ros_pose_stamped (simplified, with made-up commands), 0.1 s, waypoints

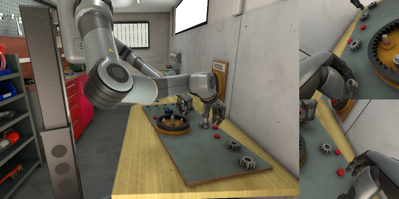R 489 -322 957, 0 0 -100, 97 26 0, 53, tips 17 12 124, 27 82 125, 6 82 125, -13 40 66. L 550 -37 900, 0 0 -100, -58 82 -1, 9, tips 17 -32 123, 25 -60 124, 6 -55 124, -13 -41 62. Base. Camera -20 -846 1278, 38 88 -29, 92 -40 -2
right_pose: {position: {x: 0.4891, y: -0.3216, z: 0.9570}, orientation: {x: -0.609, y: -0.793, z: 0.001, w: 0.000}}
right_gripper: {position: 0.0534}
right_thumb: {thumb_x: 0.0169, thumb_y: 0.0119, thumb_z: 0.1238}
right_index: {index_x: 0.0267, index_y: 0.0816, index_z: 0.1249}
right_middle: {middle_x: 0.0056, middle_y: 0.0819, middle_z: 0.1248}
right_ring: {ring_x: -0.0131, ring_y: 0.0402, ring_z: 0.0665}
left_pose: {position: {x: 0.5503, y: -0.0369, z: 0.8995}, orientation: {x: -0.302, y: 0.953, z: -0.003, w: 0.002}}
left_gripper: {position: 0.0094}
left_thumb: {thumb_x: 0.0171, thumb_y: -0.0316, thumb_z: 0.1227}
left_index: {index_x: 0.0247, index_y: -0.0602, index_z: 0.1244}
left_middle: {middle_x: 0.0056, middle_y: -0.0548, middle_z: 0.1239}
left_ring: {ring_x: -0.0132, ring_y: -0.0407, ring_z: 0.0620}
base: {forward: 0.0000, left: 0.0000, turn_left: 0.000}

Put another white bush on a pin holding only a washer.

right_pose: {position: {x: 0.4889, y: -0.3214, z: 0.9579}, orientation: {x: -0.609, y: -0.793, z: 0.001, w: 0.000}}
right_gripper: {position: 0.0535}
right_thumb: {thumb_x: 0.0170, thumb_y: 0.0116, thumb_z: 0.1238}
right_index: {index_x: 0.0263, index_y: 0.0818, index_z: 0.1249}
right_ring: {ring_x: -0.0133, ring_y: 0.0402, ring_z: 0.0657}
left_pose: {position: {x: 0.5152, y: -0.0811, z: 0.9440}, orientation: {x: -0.260, y: 0.966, z: -0.003, w: 0.002}}
left_gripper: {position: 0.0000}
left_thumb: {thumb_x: 0.0188, thumb_y: -0.0485, thumb_z: 0.1172}
left_index: {index_x: 0.0237, index_y: -0.0501, index_z: 0.1211}
left_middle: {middle_x: 0.0056, middle_y: -0.0484, middle_z: 0.1202}
left_ring: {ring_x: -0.0132, ring_y: -0.0407, ring_z: 0.0590}
base: {forward: 0.0000, left: 0.0000, turn_left: 0.001}
